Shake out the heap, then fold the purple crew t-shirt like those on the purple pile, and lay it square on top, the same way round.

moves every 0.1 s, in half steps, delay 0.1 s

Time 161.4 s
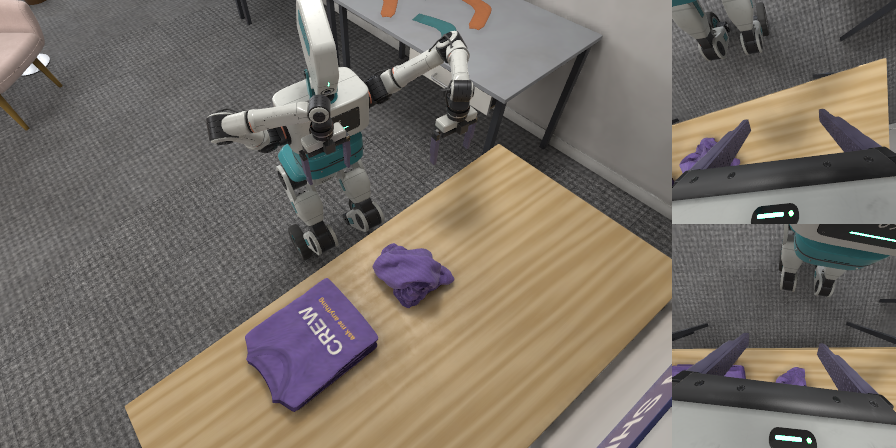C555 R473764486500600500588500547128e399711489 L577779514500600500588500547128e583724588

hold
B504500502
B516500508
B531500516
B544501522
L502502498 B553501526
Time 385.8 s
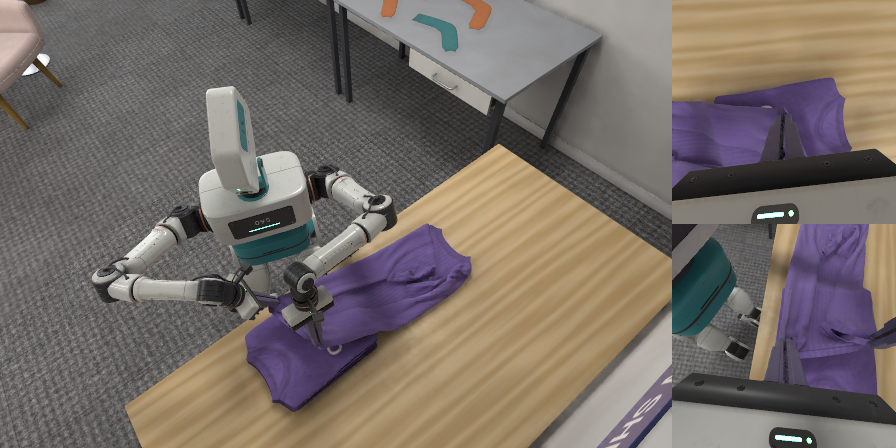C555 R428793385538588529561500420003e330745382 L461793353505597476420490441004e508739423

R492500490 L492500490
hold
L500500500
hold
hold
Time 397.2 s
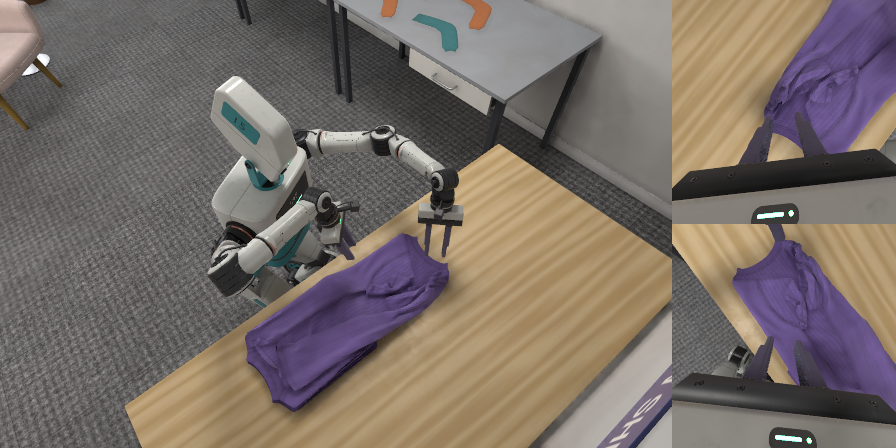C555 R489787424529596497488500401038e421716369 L554800424494594465402500518041e520756510

L470512466502520498500
L470514468503520496500
L473516470503520496500
L473518468505522497500
L473522468505522497500
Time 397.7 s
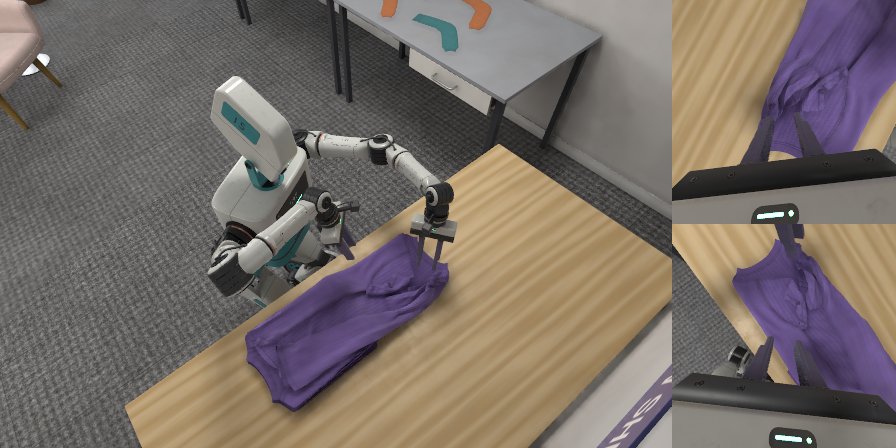C555 R489787424529596497488500401038e421716369 L546804416489595470407501537038e517757500

L473524470502522498500
L475526473502522498497
L475528473503522496500
L477530473505522497500
L480530476504522499500
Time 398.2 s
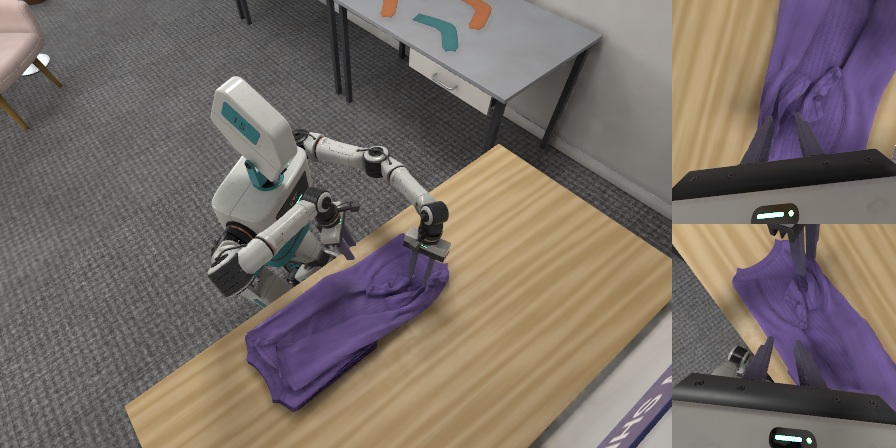C555 R489787424529596497488500401038e421716369 L540811409486596475416502554038e513759491

L482534478502520498500
L483538481502518498500
L490542488502514500500
L493542493500510500500
L498536498
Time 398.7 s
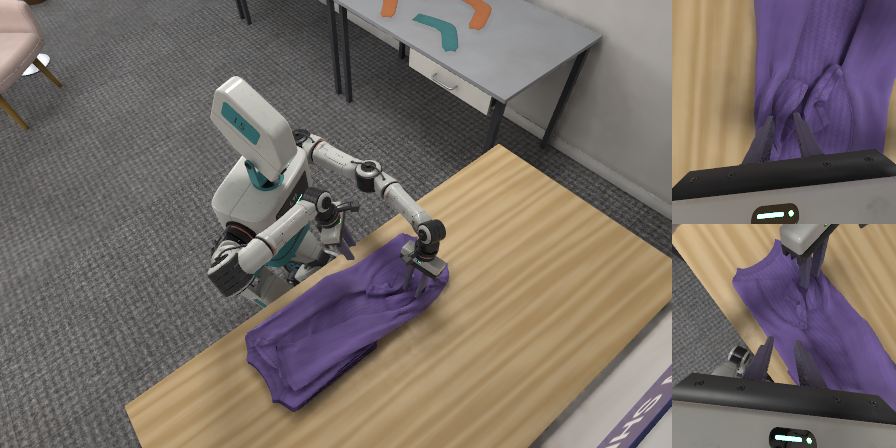C555 R489787424529596497488500401038e421716369 L535822404482596480426500567035e506765480

L500526498
hold
L498504500
L500500500
hold
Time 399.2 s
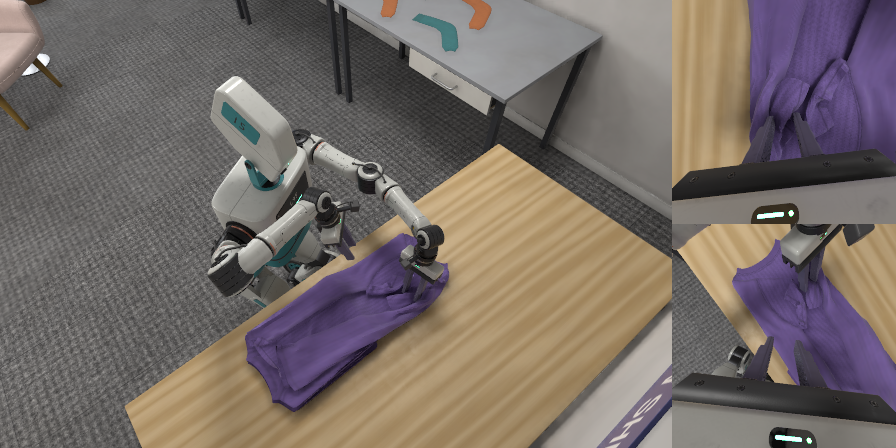C555 R489787424529596497488500401038e421716369 L535826404483596480426501568035e507766481

hold
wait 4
L500504500
L500506500500500500491
L502506498
L503502496
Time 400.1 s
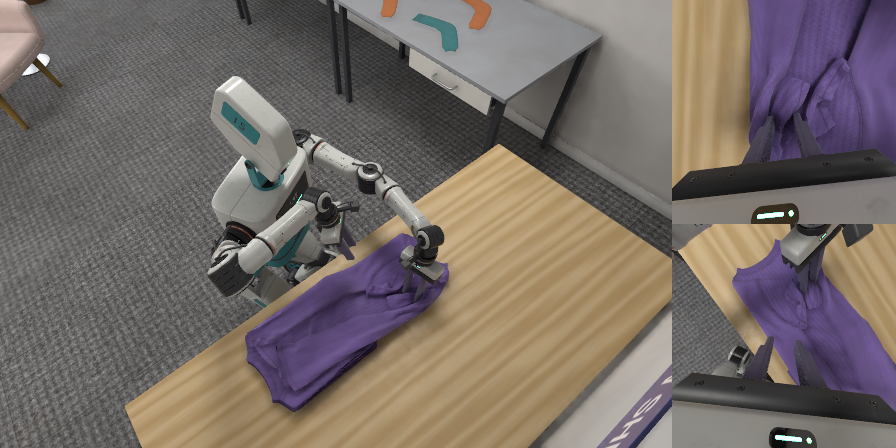C555 R489787424529596497488500401038e421716369 L535826404483596480426501568035e507767480

L503500496
L505500497500500500491
L505500497
L503500496502500500492
hold
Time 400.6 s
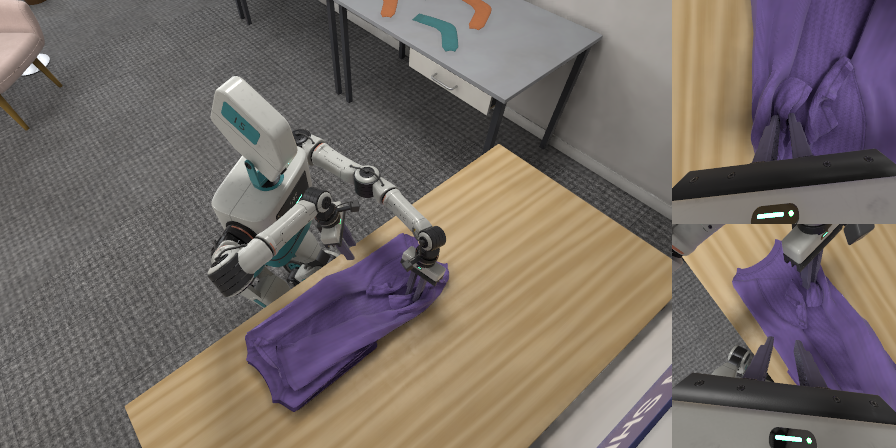C555 R489787424529596497488500401038e421716369 L536826403482596480426501568010e502767475

L500500498500500498496
hold
L502502500500500500497
hold
hold
